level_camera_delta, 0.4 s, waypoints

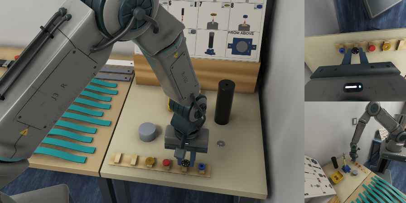R 60 724 530, 0 100 0, -98 0 18, 23. Base. Camera 762, -3 68 73, 100 5 0

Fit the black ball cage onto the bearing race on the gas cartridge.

R502341535500500500477 B500500500
